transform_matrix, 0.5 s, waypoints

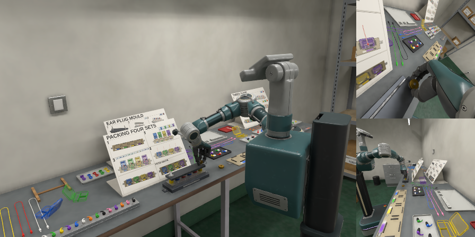R 502 -225 83, 1 -1 -100, 1 -100 1, 20, tips 7 25 124, 25 58 126, 4 61 127, -10 43 56, -22 42 51. Base. Camera -186 806 668, 60 -75 -27, -79 -61 -5
matrix: 1.000 0.008 0.015 0.502 0.008 -1.000 -0.008 -0.225 0.015 0.008 -1.000 0.083; gripper: 0.020; thumb: 0.007 0.025 0.124; index: 0.025 0.058 0.126; middle: 0.004 0.061 0.127; ring: -0.010 0.043 0.056; little: -0.022 0.042 0.051
base: 0.000 0.000 0.000

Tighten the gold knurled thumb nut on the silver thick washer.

matrix: 1.000 0.005 0.017 0.503 0.005 -1.000 -0.003 -0.224 0.017 0.003 -1.000 0.083; gripper: 0.036; thumb: 0.011 0.016 0.124; index: 0.026 0.073 0.125; middle: 0.004 0.073 0.125; ring: -0.010 0.042 0.058; little: -0.022 0.041 0.052
